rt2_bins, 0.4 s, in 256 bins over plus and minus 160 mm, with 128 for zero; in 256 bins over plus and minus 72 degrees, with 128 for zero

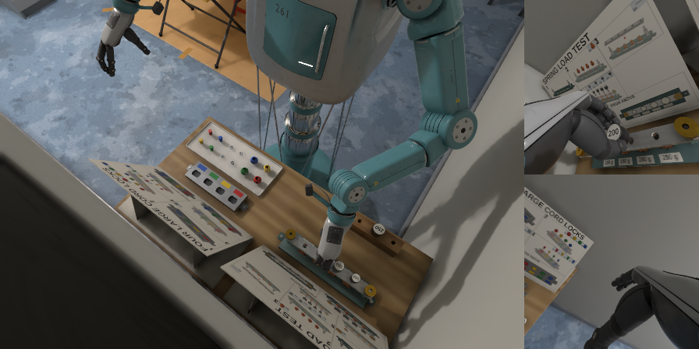R 397 -368 341, 0 0 -100, 99 -17 0, 96, tips 15 -12 123, 21 106 124, 4 106 125. L 457 355 129, 0 1 -100, -90 -43 0, 24, tips 15 -24 124, 24 -63 125, 6 -63 126. Base. Camera 716 365 974, -36 -30 -88, -61 79 -1

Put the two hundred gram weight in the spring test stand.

0 128 128 128 128 128 128 0 128 128 128 128 128 128 128 128 128 128 127 113 128 128 128 230 128 128 128 128 128 128 128 128 128 128 128 128
